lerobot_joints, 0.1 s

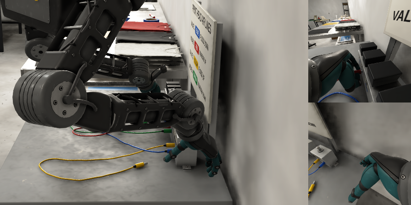R joints -52 14 3 132 22 -47 37, 237 -209 101, -3 53 -85, 89 -36 -26, 96, tips 15 -12 123, 21 106 124, 4 106 125, -13 107 122. L joints 11 28 -29 76 -13 -48 113, 581 342 30, 43 -23 -87, -48 -88 0, 0, tips 11 -36 104, 18 -57 108, 7 -45 63, -10 -43 56. Torso joints 586. Base. Camera -559 -1109 666, 57 76 -32, 80 -60 2
{"right_j1.pos": -52.4, "right_j2.pos": 13.9, "right_j3.pos": 2.5, "right_j4.pos": 132.0, "right_j5.pos": 21.6, "right_j6.pos": -46.8, "right_j7.pos": 37.4, "right_grip.pos": 100, "right_thumb_x.pos": 14.9, "right_thumb_y.pos": -12.0, "right_thumb_z.pos": 123.1, "right_index_x.pos": 21.1, "right_index_y.pos": 105.6, "right_index_z.pos": 124.2, "right_middle_x.pos": 3.9, "right_middle_y.pos": 106.3, "right_middle_z.pos": 125.3, "right_ring_x.pos": -12.5, "right_ring_y.pos": 106.7, "right_ring_z.pos": 121.6, "left_j1.pos": 10.7, "left_j2.pos": 28.1, "left_j3.pos": -29.3, "left_j4.pos": 75.7, "left_j5.pos": -13.4, "left_j6.pos": -48.3, "left_j7.pos": 112.5, "left_grip.pos": 0, "left_thumb_x.pos": 10.7, "left_thumb_y.pos": -36.3, "left_thumb_z.pos": 104.3, "left_index_x.pos": 18.5, "left_index_y.pos": -56.8, "left_index_z.pos": 107.7, "left_middle_x.pos": 6.6, "left_middle_y.pos": -45.2, "left_middle_z.pos": 62.6, "left_ring_x.pos": -10.1, "left_ring_y.pos": -43.5, "left_ring_z.pos": 55.6, "t1.pos": 586.1, "forward.pos": 0.0, "left.pos": 0.0, "turn_left.pos": 0.0}

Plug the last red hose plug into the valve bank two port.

{"right_j1.pos": -52.2, "right_j2.pos": 14.0, "right_j3.pos": 2.7, "right_j4.pos": 131.9, "right_j5.pos": 21.7, "right_j6.pos": -46.9, "right_j7.pos": 37.4, "right_grip.pos": 100, "right_thumb_x.pos": 14.9, "right_thumb_y.pos": -12.0, "right_thumb_z.pos": 123.1, "right_index_x.pos": 21.1, "right_index_y.pos": 105.6, "right_index_z.pos": 124.3, "right_middle_x.pos": 3.9, "right_middle_y.pos": 106.3, "right_middle_z.pos": 125.3, "right_ring_x.pos": -12.6, "right_ring_y.pos": 106.7, "right_ring_z.pos": 121.6, "left_j1.pos": 10.7, "left_j2.pos": 27.9, "left_j3.pos": -29.1, "left_j4.pos": 75.9, "left_j5.pos": -13.5, "left_j6.pos": -48.4, "left_j7.pos": 112.5, "left_grip.pos": 0, "left_thumb_x.pos": 14.2, "left_thumb_y.pos": -42.8, "left_thumb_z.pos": 101.3, "left_index_x.pos": 20.0, "left_index_y.pos": -49.3, "left_index_z.pos": 103.7, "left_middle_x.pos": 6.6, "left_middle_y.pos": -45.2, "left_middle_z.pos": 62.5, "left_ring_x.pos": -10.1, "left_ring_y.pos": -43.5, "left_ring_z.pos": 55.6, "t1.pos": 586.2, "forward.pos": 0.0, "left.pos": 0.0, "turn_left.pos": -0.1}
